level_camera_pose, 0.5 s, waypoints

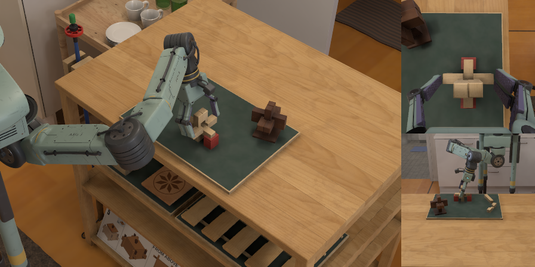R 21 1308 1376, 26 94 -23, -68 1 -74, 105. Base. Camera 1380, 1 70 71, 100 -1 0
R505827594526594477432501426105 B500500500

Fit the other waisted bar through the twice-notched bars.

R505823594526594477432501426111
